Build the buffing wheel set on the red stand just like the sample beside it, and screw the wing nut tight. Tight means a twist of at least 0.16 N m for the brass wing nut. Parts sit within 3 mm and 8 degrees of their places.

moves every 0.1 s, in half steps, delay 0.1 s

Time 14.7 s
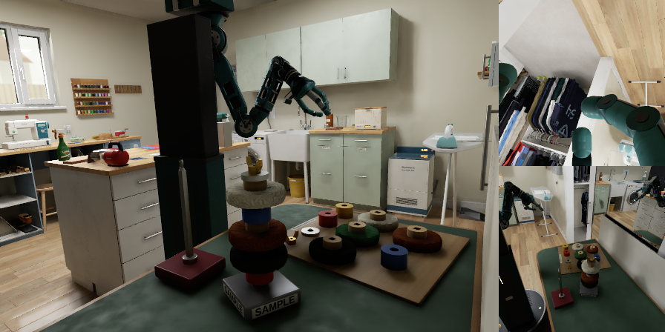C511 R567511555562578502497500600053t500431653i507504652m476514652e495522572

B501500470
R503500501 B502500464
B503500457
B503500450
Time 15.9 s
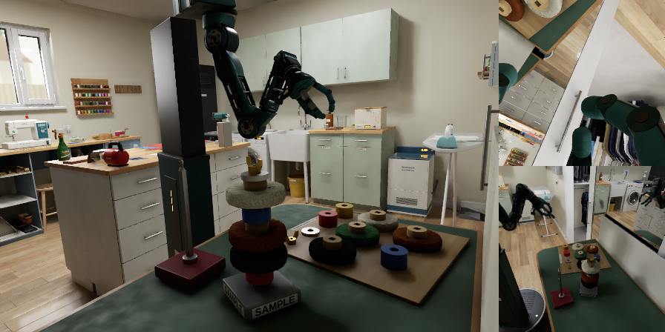C511 R557511508556578474542500591053t500431653i507504652m476514652e500522557

B505500412
B505500411
B504500409
B504500411
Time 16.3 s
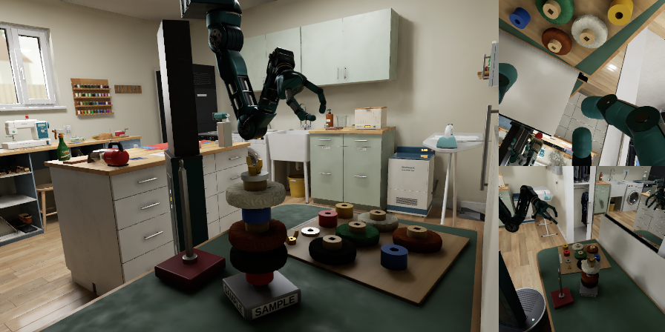C511 R544511486548578460563500577053t500431653i507504652m476514652e501522548

B504500411
B504500413
B504500415
B504500419
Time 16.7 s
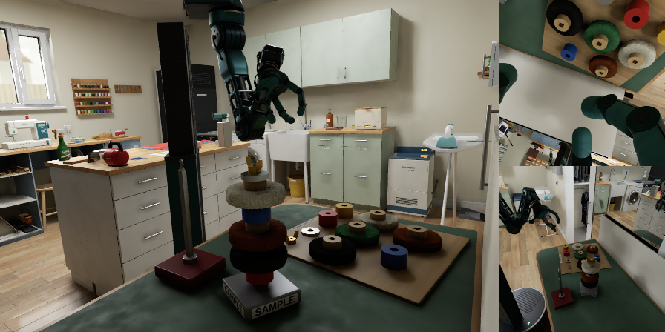C511 R524511468537578450581500559053t500431653i507504652m476514652e498522538

B504500423
B504500427
B504500431
B503500437
